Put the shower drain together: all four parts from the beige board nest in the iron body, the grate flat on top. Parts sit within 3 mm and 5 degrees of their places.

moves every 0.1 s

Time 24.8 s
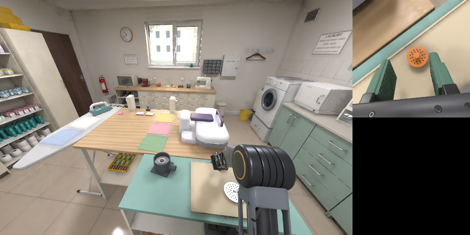C528 R577657380541570559582501443051e551560294

hold
R501500500
hold
hold
hold
R503504504500500500477
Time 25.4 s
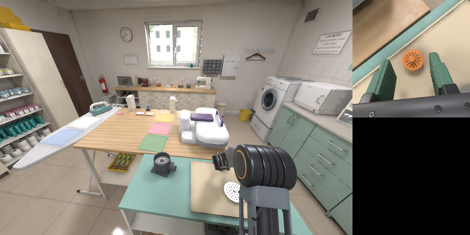C528 R578657380541570558581500442051e552560294

R505510509
R509516514
R510518515
R507516511
R503512505
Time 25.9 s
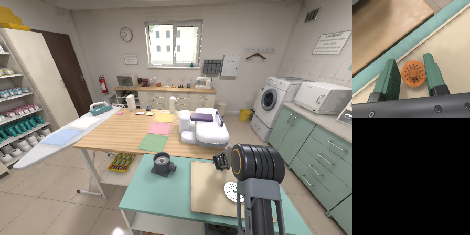C528 R582664386541570558581500442032e554566301

hold
R500502500
hold
R500500500500500500472
R500500500
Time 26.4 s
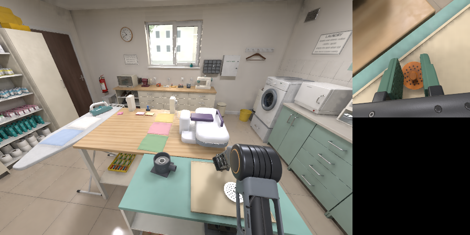C528 R582666386541570558581500442028e555567302

hold
hold
hold
hold
hold
hold
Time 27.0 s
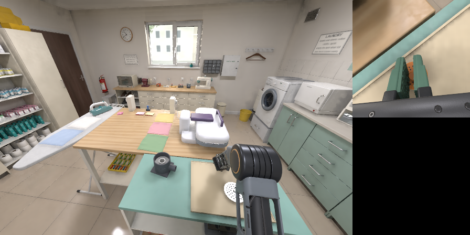C528 R582666386541570558581500442010e555567302

R498491500
R494480500500499500500
R480471501500495500500
R466468502500491500500
R456468503500489500500
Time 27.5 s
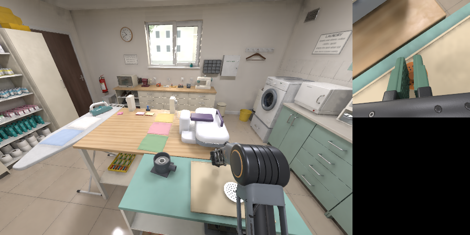C528 R572654387537570562586500449010e551561296

R453470502500488500500
R452473502500488500500
R451477503500488500500
R448481503499487500500
R447485503499487500500
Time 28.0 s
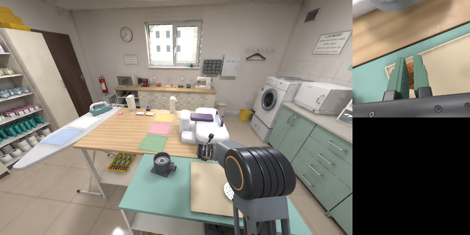C528 R546641388522570568595499469010e543556287

R446489502500488500500
R446494502500488501500
R444498502500488501500
R445500502500488500500
R445501502500488500500
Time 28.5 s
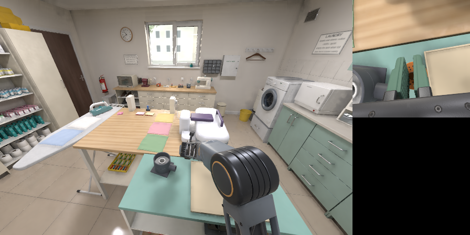C528 R517639388507570571600499490010e536556286

R445501502500488500500
R448502502500489500500
R452501502500490501500
R464501501500492501500
R477500500500495500500
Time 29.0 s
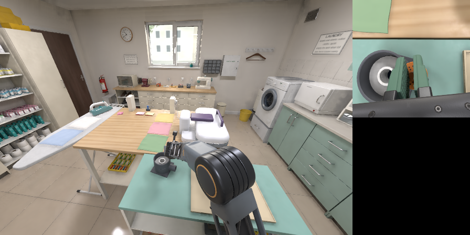C528 R494640389495570571600500507010e528559289

R490500500
hold
R500500500
hold
R499500500
R491501500
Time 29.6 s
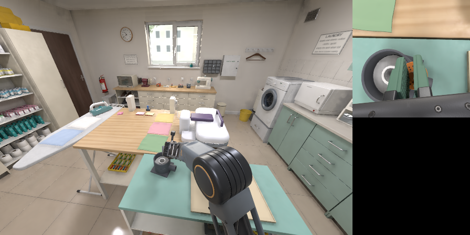C528 R492640389495570571600500508010e527560289

R480502500
R468506501
R463510501
R472516501501499501500
R487520500
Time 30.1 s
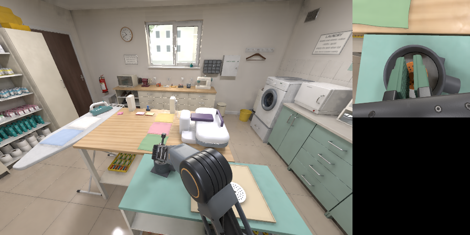C528 R478644389494570571600500508010e520565293

R497519500
R500515500500500500500
R501512500
R501512500
R501511500
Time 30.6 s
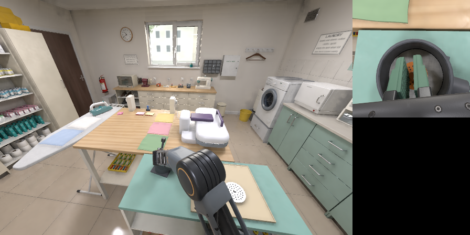C528 R477653389494570571600500509010e517568296

R500509500
R500505500
R500502500
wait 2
R500502500500500500516
hold
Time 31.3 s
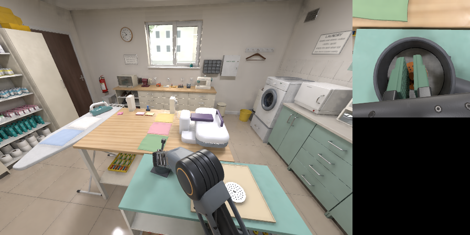C528 R477654389494570571600500509011e517569296

hold
hold
hold
hold
R500494500
R500485500500501500500
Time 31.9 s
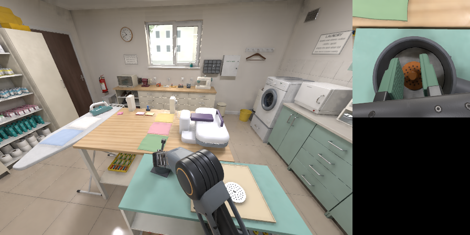C528 R477654389494570571600500509026e517569296

R509477496500504500525
R525475489499509500500
R540480483499512500500
R548491480499512500500
R551501479500511500500
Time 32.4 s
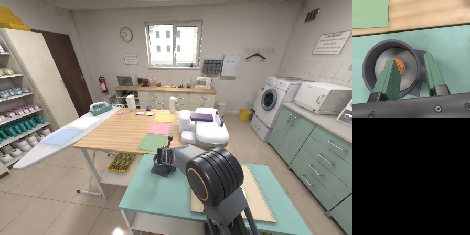C528 R491644383504570571600500494042e524560288

R552505478500511500500
R552506477499512500500
R552507477499512500500
R551509478499511500500
R552510477500511499500
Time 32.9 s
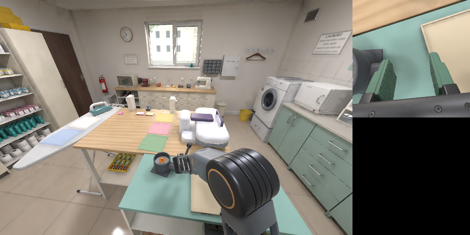C528 R518647372517571568597501475051e533554281

R552510477500512499500
R551510478499512500500
R551510478499512500500
R551509477499511500500
R551509477500511500500
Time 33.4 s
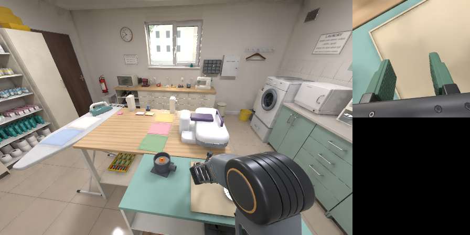C528 R544652360531571563590500456051e541551277

R551510477500511500500
R551510478499511500500
R551509477499512500500
R549509478500512499500
R546509479500510499500
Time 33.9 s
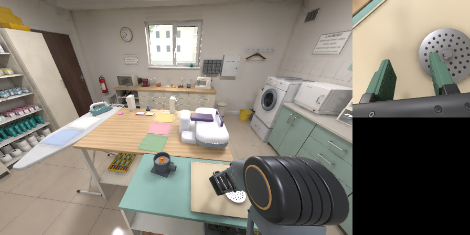C528 R571657349543572555579501438051e548550276

R538508483499508500500
R526505488499506500500
R514503494500504500500
R506501497
R502500499
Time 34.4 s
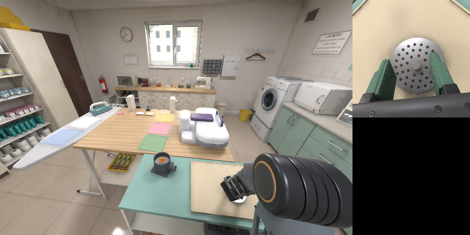C528 R583660343547572551573500431051e552550276

hold
hold
hold
R502505502500500500481
R505511504
R508517506
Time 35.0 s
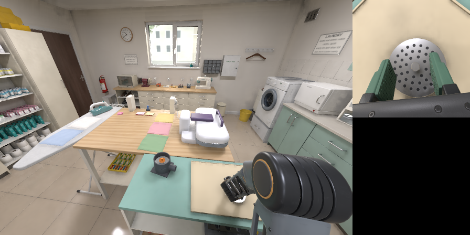C528 R584661344547572551573500431051e553552279

R508519506
R505517504
R502511502
R501505500
hold
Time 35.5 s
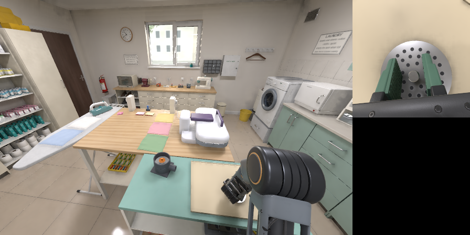C528 R587669346547572550573500431032e556556287

hold
R500500500500500500467
hold
hold
hold
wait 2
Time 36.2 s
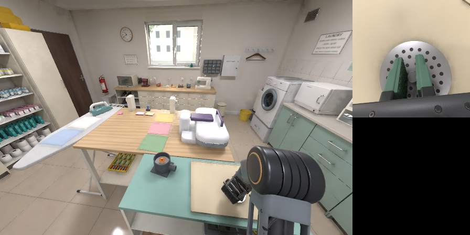C528 R587669346547572550573500431016e556556287

hold
hold
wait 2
R497489501
R493478503500498500500
R479470510500493500500
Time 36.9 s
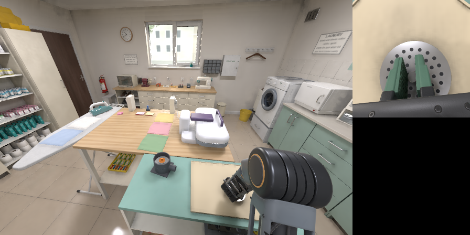C528 R585665346547572551573500432015e554553283

R466468517500489500500
R457467523500487500500
R455469523500486500500
R453472524500485500500
R451476525500485500500
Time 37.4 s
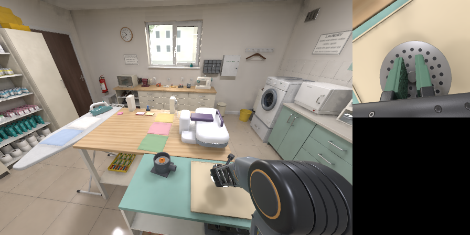C528 R564649357534572560587500450015e547549272

R450481525500486500500
R449485526501486500500
R448489526501485500500
R447493526500485500500
R446497526500486500500
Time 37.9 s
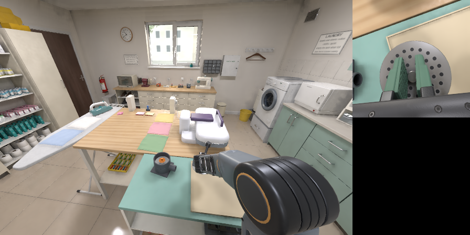C528 R540642368520572567596500472015e541550274

R447500526500486500500
R447501526500486501500
R447501525500486501500
R449501524500486500500
R453501522500487500500
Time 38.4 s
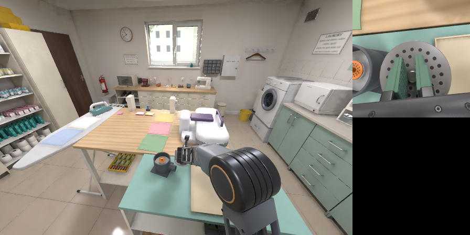C528 R512642381503572569600500496015e533555285

R464501517500491500500
R477500511500494500500
R490500505
R498499502
hold
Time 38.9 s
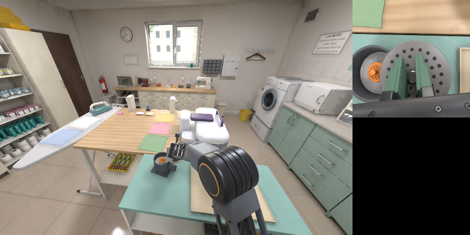C528 R498643388494572569600500509015e529559289

hold
R492501501
R481502501
R467503502
R459503503
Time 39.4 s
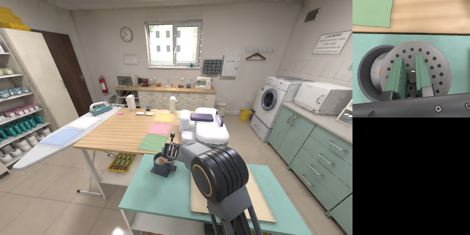C528 R491643388494572569600500508015e526561291

R460503503
R467503503
R479503501
R491505501
R497506500
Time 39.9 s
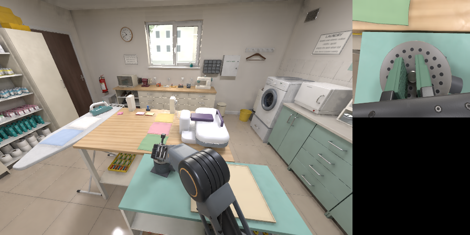C528 R477646389495572569600500508015e519566294

R500507500
R500507499
R501506500
R500503500
R501502500500500500500
hold
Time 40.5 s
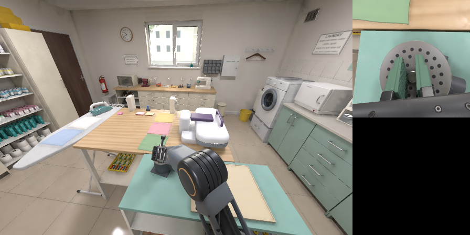C528 R476649390494572569600500509015e518567295

hold
R501503500500500500519
hold
hold
hold
hold
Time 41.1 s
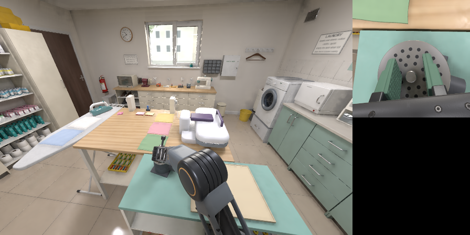C528 R477649390494572569600500509034e518567295

hold
R500499500500500500522
R500493499
R500484498500500500540
R500472491500500500540
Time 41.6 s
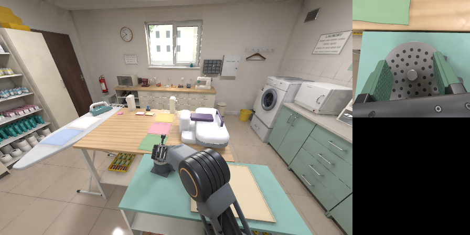C528 R477646389494572569600500509061e519566294

R501465484500500500533
R502464480
R502467481
R501477486
R500486491
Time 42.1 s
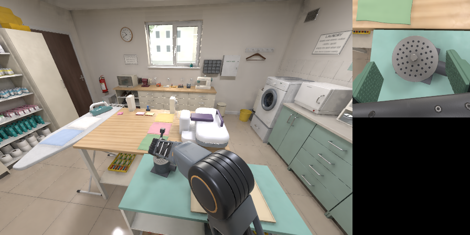C528 R477629380494572569600500509094e524557283

R500494497
hold
hold
R501500500
hold
hold
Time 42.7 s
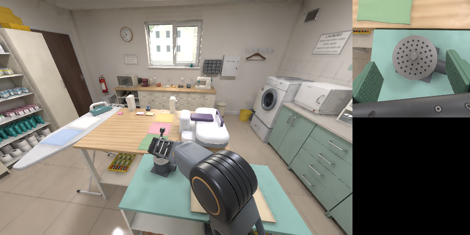C528 R478628379494572569600500509094e524556282

hold
hold
hold
hold
hold
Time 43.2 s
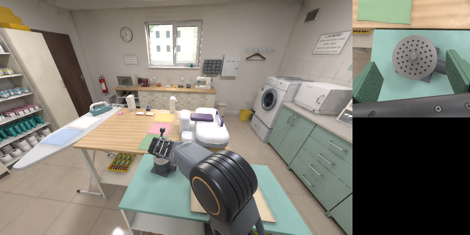C528 R478628379494572569600500509094e524556282

hold
hold
hold
hold
hold
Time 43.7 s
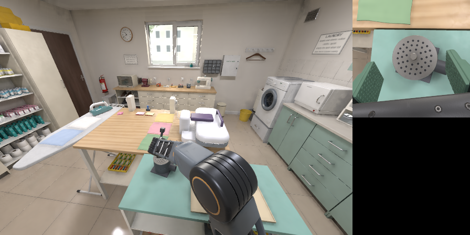C528 R478628379494572569600500509094e524556282

done
